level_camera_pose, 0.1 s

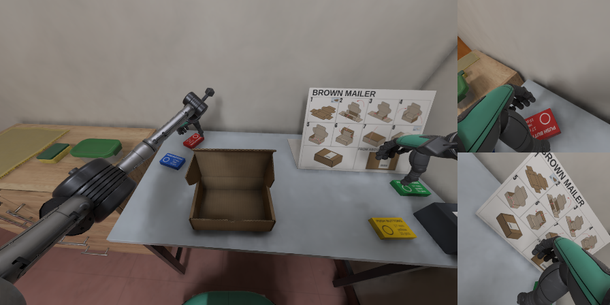R 461 326 281, 15 99 1, 2 -1 100, 75, tips 15 2 124, 21 92 125, 4 91 125, -12 92 122, -27 92 108. L -161 411 571, 14 96 22, 86 0 -52, 75, tips 15 -2 124, 21 -92 125, 4 -92 125, -12 -92 122, -27 -90 109. Base. Head 0 34. Camera 469, 0 69 72, 100 0 0
R615582320515599501502499600075t500500500i500500500m500500500r500500500l500500500 L460603393514596522586500448075t500500500i500500500m500500500r500500500l500500500 B500500500 E500500

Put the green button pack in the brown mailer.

Rl500502500 L460609393514596523586500449069t500495500i500502500m500501500r500502500l499499500
